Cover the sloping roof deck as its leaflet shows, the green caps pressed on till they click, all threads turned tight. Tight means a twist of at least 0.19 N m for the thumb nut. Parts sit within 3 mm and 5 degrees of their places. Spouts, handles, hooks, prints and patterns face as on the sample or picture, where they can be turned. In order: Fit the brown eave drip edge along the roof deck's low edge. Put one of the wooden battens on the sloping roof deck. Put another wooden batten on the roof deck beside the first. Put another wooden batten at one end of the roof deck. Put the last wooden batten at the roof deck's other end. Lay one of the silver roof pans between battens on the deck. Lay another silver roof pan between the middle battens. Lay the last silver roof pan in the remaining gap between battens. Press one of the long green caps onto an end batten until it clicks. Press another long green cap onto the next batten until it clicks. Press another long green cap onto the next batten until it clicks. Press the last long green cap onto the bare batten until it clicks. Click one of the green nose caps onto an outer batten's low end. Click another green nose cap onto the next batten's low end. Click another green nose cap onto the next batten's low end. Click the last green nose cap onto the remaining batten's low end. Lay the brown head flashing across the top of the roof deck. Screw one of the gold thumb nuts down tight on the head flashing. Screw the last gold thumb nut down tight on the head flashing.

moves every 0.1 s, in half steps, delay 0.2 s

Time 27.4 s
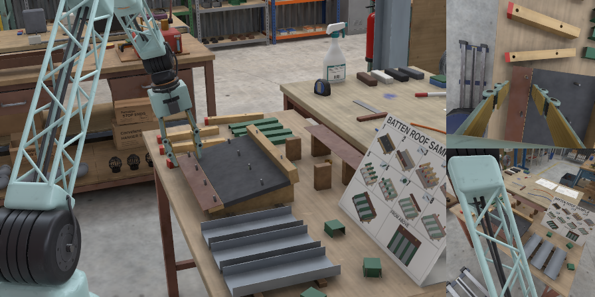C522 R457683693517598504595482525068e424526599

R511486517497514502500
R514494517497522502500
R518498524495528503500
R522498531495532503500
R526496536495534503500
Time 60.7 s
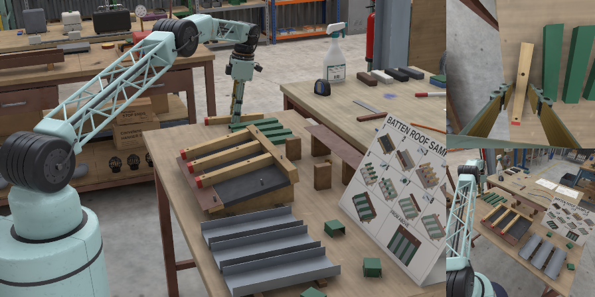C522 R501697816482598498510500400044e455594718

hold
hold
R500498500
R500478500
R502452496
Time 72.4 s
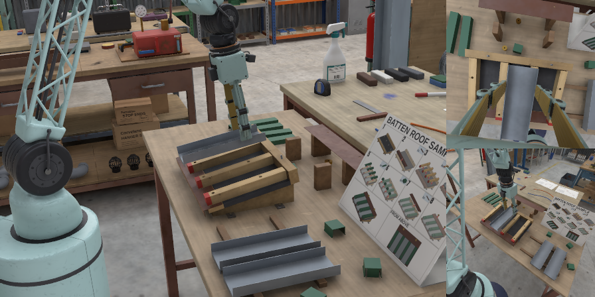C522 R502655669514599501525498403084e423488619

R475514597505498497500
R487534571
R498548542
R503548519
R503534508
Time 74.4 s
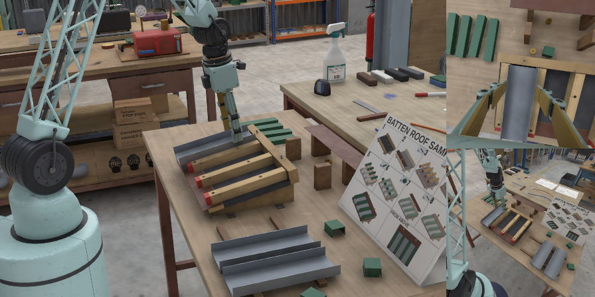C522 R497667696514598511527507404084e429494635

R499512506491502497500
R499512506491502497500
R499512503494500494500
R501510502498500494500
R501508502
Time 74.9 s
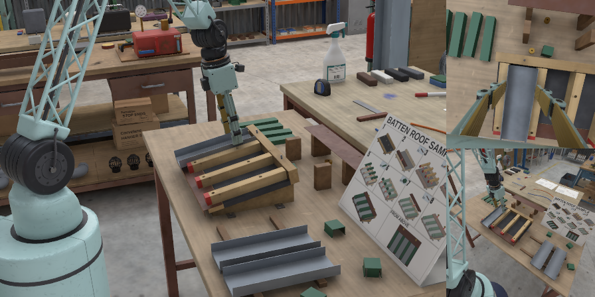C522 R497671697517598505526500403084e429497640

R504506499502500499500
R507502500
R506500501
hold
R501500502
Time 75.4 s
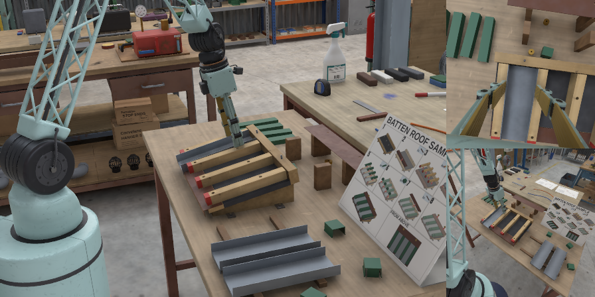C522 R498672697519598505526500403084e430497641

hold
R500500500500500500510
R500500500500500500509
hold
hold
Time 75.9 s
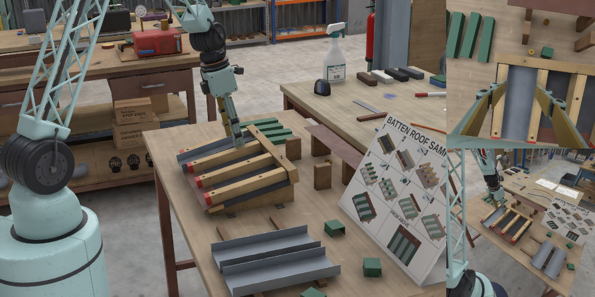C522 R498672697519598505526500403095e430497641

R500496500
R497478499
R494456494500500500505
R495442474
R501444454
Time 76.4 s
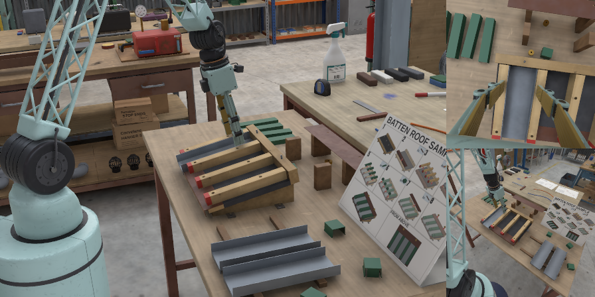C522 R497668697519598505526500403095e427495638

R512468427499500503500
R523492406499500506500
R530510397497500507500
R528512393496500505500
R527510394496502505500
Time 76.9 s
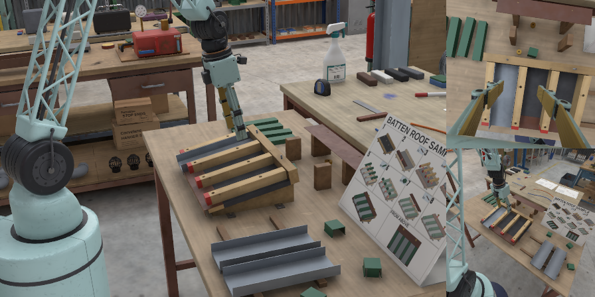C522 R501661677516598506526501403099e425490624

R527512392
R528510393495500503500
R527512392495500503500
R527512392493502504500
R527512392
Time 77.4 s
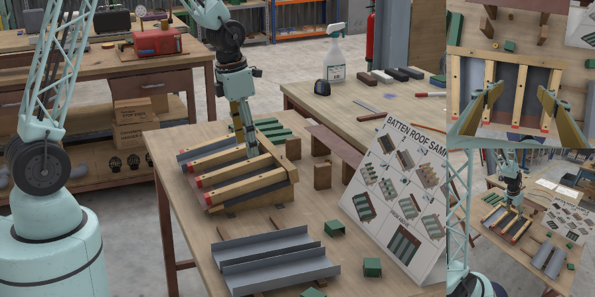C522 R508664649512599506526502404099e430489612

R529514395493500504500
R528512393
R531514394493500504500
R528512393
R531514394493502504500
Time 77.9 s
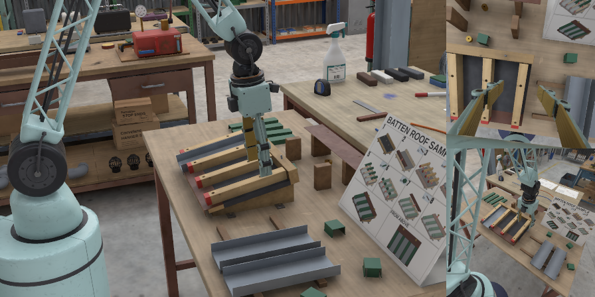C522 R515666624509600505526502404099e436490602

R527512392493502504500
R530512392493500504500
R528512393493500504500
R529512395493500504500
R529516395493500504500
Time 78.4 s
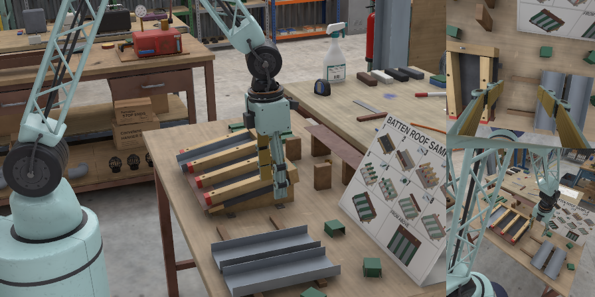C522 R523669593504600503526502404099e446493587

R527522399
R525532410492500503500
R517546439
R511554469
R504546488
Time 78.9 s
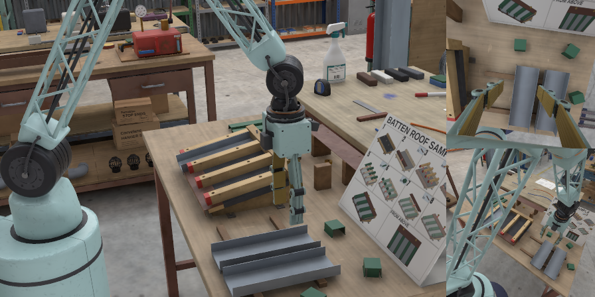C522 R529675571500600502526502404099e454498577

R501532497
R500516500
hold
hold
hold
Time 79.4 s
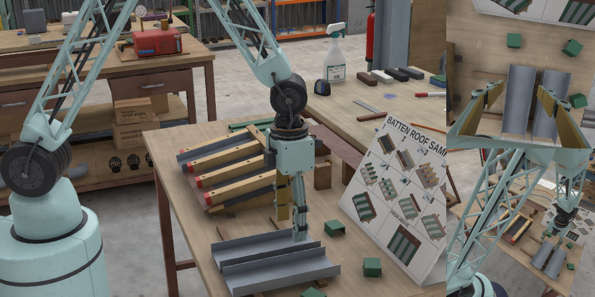C522 R530684568500600500526500404099e462503575

R501512502501502502500
R502524503
R502530503
R498522501
R500512500
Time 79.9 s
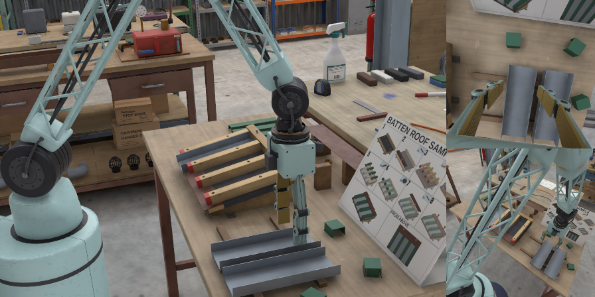C522 R530688569499600500526500403099e465505575

R500504500
hold
R500500500500500500477
hold
hold
hold
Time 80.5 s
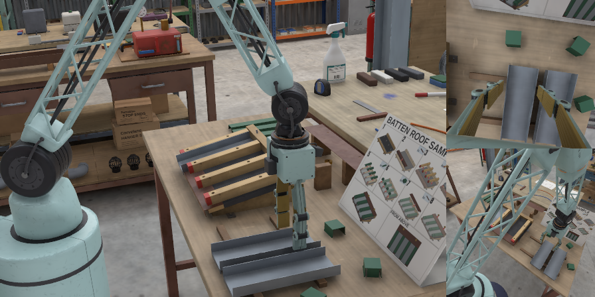C522 R530689569499600500526500403099e466506575

hold
hold
R500496500
R500476500
R500452500
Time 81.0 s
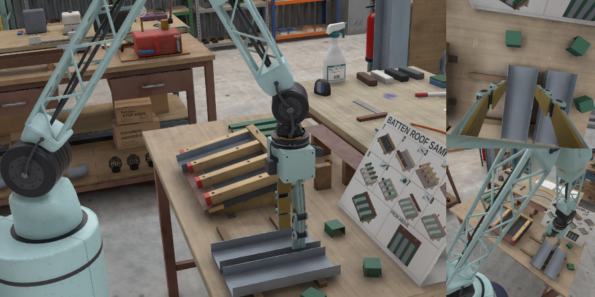C522 R530689569499600500526500403084e466506575

R498422504500500500500
R497406509
R491400527
R488412548
R481436574501500497500
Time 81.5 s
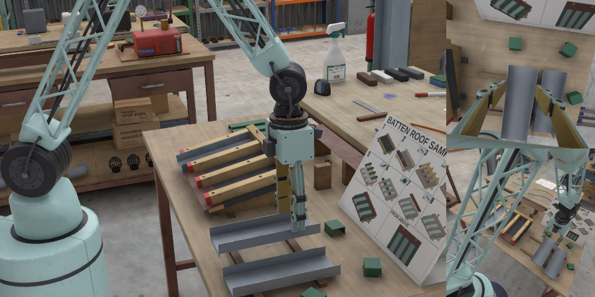C522 R529672570501600500525500403084e451496578

R476458592502500496500
R471480602504500495500
R471494605505498497500
R472502607505498497500
R471502605505498497500
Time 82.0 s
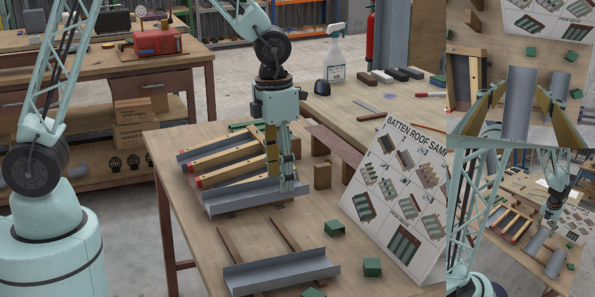C522 R524659589504600499525498403084e439490587

R471502605505500497500
R471502605505500497500
R471502605505500497500
R472500607505498497500
R472500607506498498500
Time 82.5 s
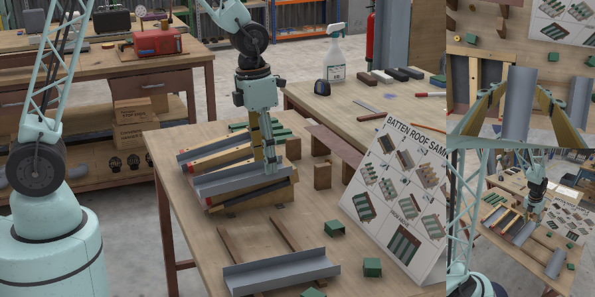C522 R517659617509600500525498403084e432488598

R470502608506498498500
R471504605506498498500
R471502605507500496500
R474502603
R474502596505498497500
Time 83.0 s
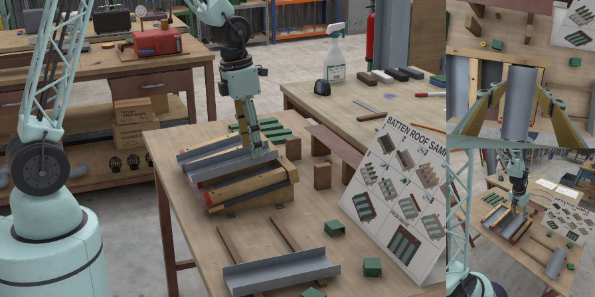C522 R509660645514599501526498403084e427487610

R480512580
R486518559
R497524533506500501500
R500524512
R504516502
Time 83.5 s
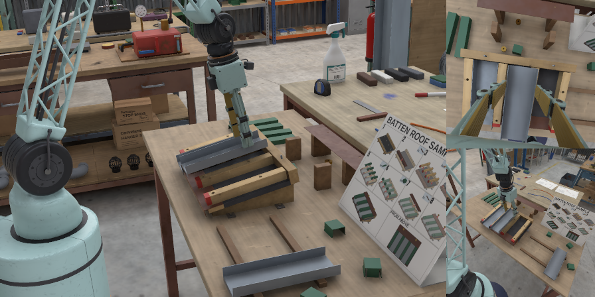C522 R504662668517598503526498403084e426490622

hold
hold
R497504499505498504500
R498506497512496507500
R501506497510498505500
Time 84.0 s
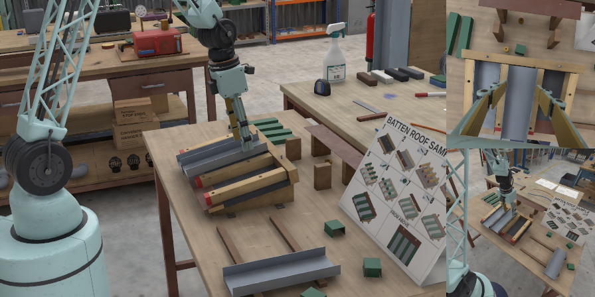C522 R504665669517598505526501403084e428490622

R502506499
R502506499
R502504499
R499502498
R501504497
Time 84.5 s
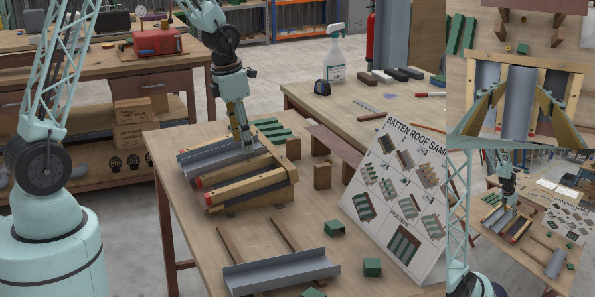C522 R504667668514598511527506404084e430491620

R502504499
R501506502498500501500
R501510504494500499500
R501512504491502497500
R501512504491502494500
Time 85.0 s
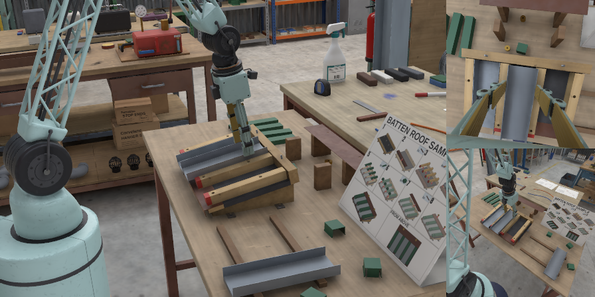C522 R504668668514598510526506404084e431491621

R499510503494500494500
R499510503498500497500
R501510502501500497500
R506508501
R507504500
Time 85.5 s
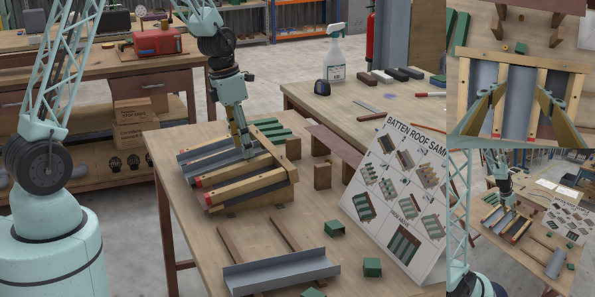C522 R504671669519598505526500403084e432493626

hold
hold
hold
R501500502500500500510
R501500502500500500509
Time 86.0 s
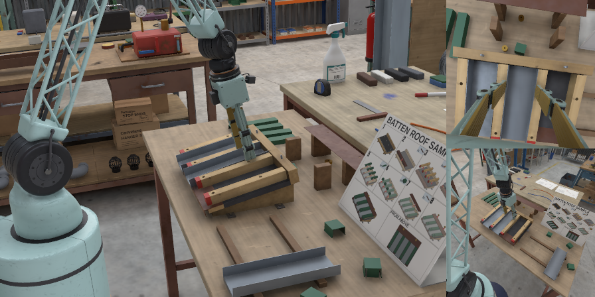C522 R505672669519598505526500403084e433493626

hold
hold
hold
hold
R498488497
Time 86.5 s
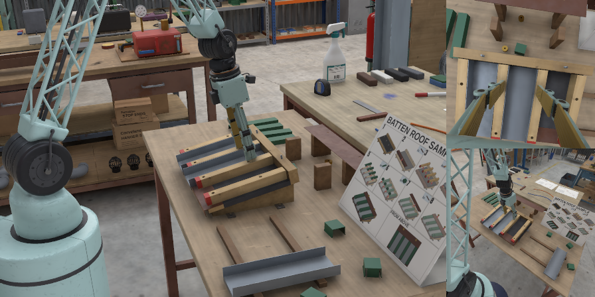C522 R506672670519598505526500403094e433493626

R495468492
R497460473500500500505
R508472447499500503500
R519490419498500504500
R527500402499500506500
R527504392498500504500
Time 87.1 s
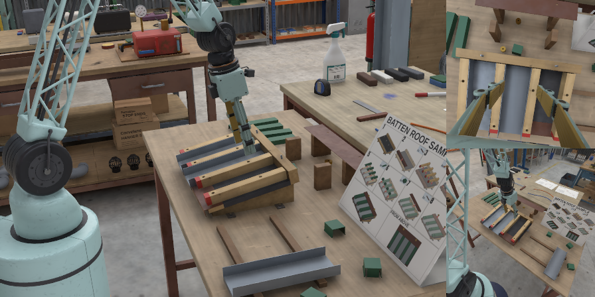C522 R506666662518598505526500403099e429490618

R529508388496502505500
R528506389496502505500
R529506388
R527508387495500503500
R527508387493502504500
